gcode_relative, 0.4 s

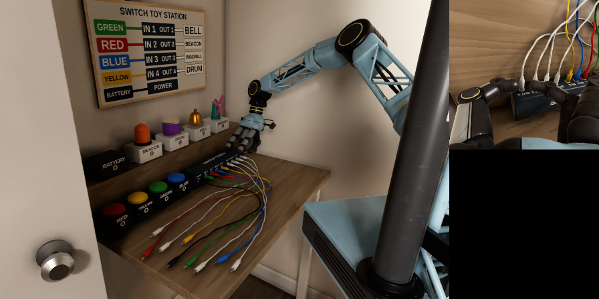R 818 190 60, -22 23 -95, -66 68 32, 19, tips 0 -22 158, 30 125 157, 0 20 160, -30 125 156. Base. Camera -346 504 528, 92 -17 -35, -18 -98 0

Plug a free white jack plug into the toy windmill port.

G91 G1 X-62.1 Y9.0 Z31.5 A-2.4 B-2.2 C5.4 S19.1
